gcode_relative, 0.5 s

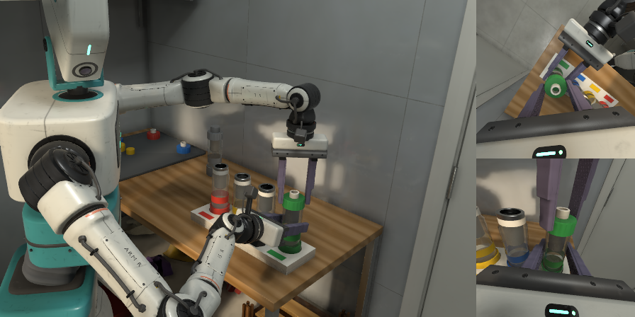R 572 -18 947, 80 51 -30, 54 -84 0, 50. L 562 -24 1023, -1 0 -100, -98 21 0, 56. Camera 187 -981 1547, 21 90 -38, 98 -22 4

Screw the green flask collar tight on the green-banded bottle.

T1 G91 G1 X0.0 Y0.0 Z0.0 A0.0 B0.0 C0.0 S37.9
T2 G91 G1 X0.0 Y0.2 Z-0.6 A-0.1 B0.0 C-58.5 S44.4
